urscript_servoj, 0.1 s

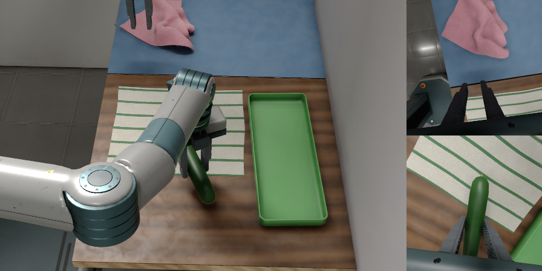R joints 95 16 -104 92 -86 77 -39, 611 -17 831, 0 0 -100, 92 40 0, 39. L joints 102 71 -96 128 96 -92 147, 455 371 925, 0 0 -100, 100 0 0, 29. Torso joints 620. Base. Camera 653 -767 1865, -2 63 -77, 100 4 1
servoj([1.6552, 0.2822, -1.8104, 1.6078, -1.4986, 1.3474, -0.6762]) # right
rq_move(177) # right
servoj([1.7867, 1.2352, -1.6686, 2.2299, 1.6842, -1.6103, 2.5674]) # left
rq_move(196) # left
set_torso([0.620])
set_base([0.000, 0.000, 0.0000])

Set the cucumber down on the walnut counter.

servoj([1.6543, 0.1870, -1.8025, 1.6054, -1.4973, 1.3493, -0.4548]) # right
rq_move(188) # right
servoj([1.7864, 1.2364, -1.6687, 2.2300, 1.6839, -1.6099, 2.5665]) # left
set_base([0.000, 0.000, -0.0001])
